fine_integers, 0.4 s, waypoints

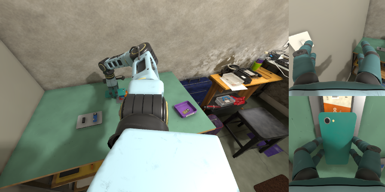R 322 -661 55, -5 -1 -100, -25 97 0, 66, tips 19 -40 130, 19 43 131, -19 42 131, -19 -41 131. L 377 368 439, 84 -53 -7, -54 -83 -12, 112, tips 19 66 131, 19 -66 131, -19 -66 131, -19 66 131. Base. Head -85 45. Camera 58 -83 615, 6 -70 -71, -100 -9 0
32245,-66053,5540,3917,-30684,87,6645,1863,-4012,13047,1857,4253,13124,-1857,4203,13131,-1857,-4070,13116,37700,36778,43935,19800,-7097,19131,11170,1857,6612,13103,1857,-6616,13100,-1857,-6616,13100,-1857,6616,13100,0,0,0,-14830,7863

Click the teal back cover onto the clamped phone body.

22909,-68331,5552,3792,-31129,26,5106,1863,-1958,12737,1857,803,12424,-1857,804,12429,-1857,-874,12416,37834,36872,43855,19808,-7080,19118,11170,1857,6612,13103,1857,-6616,13100,-1857,-6616,13100,-1857,6616,13100,7,3,5,-14825,7859
